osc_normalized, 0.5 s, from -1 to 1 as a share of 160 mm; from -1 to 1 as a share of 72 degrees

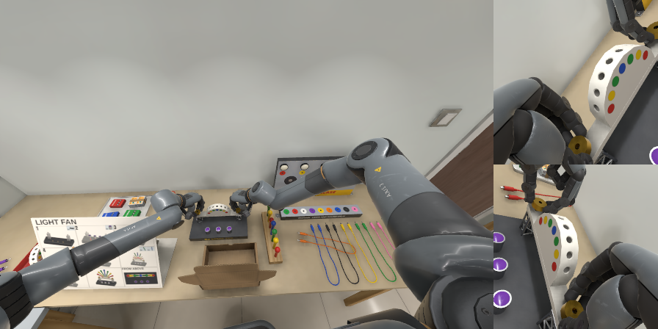R 562 -47 113, -2 5 -100, 76 65 2, 17, tips 17 28 124, 25 61 124, 6 61 124, -14 43 56. L 585 139 114, -2 -1 -100, -85 53 1, 17, tips 17 -28 123, 25 -62 124, 6 -61 124, -14 -42 56. Base. Camera 130 -14 783, 73 -13 -67, -17 -99 0

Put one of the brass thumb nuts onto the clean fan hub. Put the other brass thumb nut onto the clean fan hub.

[0.002, -0.008, 0.000, -0.007, -0.003, -0.493, 0.96, 0.000, 0.000, 0.000, 0.000, 0.000, 0.000, 0.000, 0.000, 0.000, 0.000, 0.000, 0.000, 0.001, 0.008, 0.003, -0.001, 0.007, -0.497, 0.96, 0.000, 0.000, 0.000, 0.000, 0.000, 0.000, 0.000, 0.000, 0.000, 0.000, 0.000, 0.000, 0.000, 0.000, 0.000]
